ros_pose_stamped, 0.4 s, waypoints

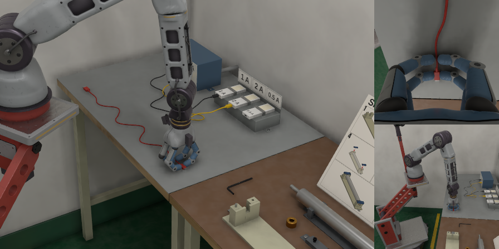R 460 -373 -2, 2 4 -100, 92 -39 0, 4, tips 19 -10 131, 18 10 131, -18 13 131, -18 -12 131. Base. Camera -879 -1163 1096, 74 42 -52, 51 -86 2
pose: {position: {x: 0.4599, y: -0.3731, z: -0.0020}, orientation: {x: -0.834, y: -0.551, z: -0.017, w: 0.010}}
gripper: {position: 0.0044}
thumb: {thumb_x: 0.0186, thumb_y: -0.0104, thumb_z: 0.1306}
index: {index_x: 0.0184, index_y: 0.0100, index_z: 0.1305}
middle: {middle_x: -0.0184, middle_y: 0.0128, middle_z: 0.1306}
ring: {ring_x: -0.0184, ring_y: -0.0124, ring_z: 0.1306}
base: {forward: 0.0000, left: 0.0000, turn_left: 0.000}

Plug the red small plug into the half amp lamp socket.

pose: {position: {x: 0.4598, y: -0.3730, z: -0.0031}, orientation: {x: -0.834, y: -0.551, z: -0.018, w: 0.011}}
gripper: {position: 0.0002}
thumb: {thumb_x: 0.0186, thumb_y: -0.0048, thumb_z: 0.1307}
index: {index_x: 0.0184, index_y: 0.0023, index_z: 0.1306}
middle: {middle_x: -0.0184, middle_y: 0.0133, middle_z: 0.1313}
ring: {ring_x: -0.0184, ring_y: -0.0139, ring_z: 0.1303}
